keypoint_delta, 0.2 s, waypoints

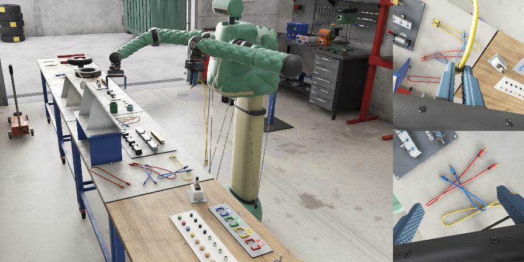R -542 773 2630, 4 95 -32, -99 1 -11, 110. L -6 566 2037, -8 99 -6, 63 0 -78, 12. Base. Camera 1866, 1 38 92, 100 -2 0

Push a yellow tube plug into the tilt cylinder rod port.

R500500500 L500500500493500509508500491 B500500500
